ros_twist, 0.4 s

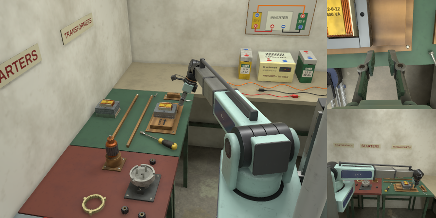R 378 -754 76, 34 0 -94, -1 -100 0, 27. Base. Camera 167 666 890, 19 -84 -51, -98 -20 -3

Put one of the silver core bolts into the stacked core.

twist: {linear: {x: -0.007, y: -0.094, z: -0.006}, angular: {x: 0.20, y: 0.17, z: -1.42}}
gripper: {position: 0.016}
cmd_vel: {linear: {x: 0.000, y: 0.000}, angular: {z: 0.000}}
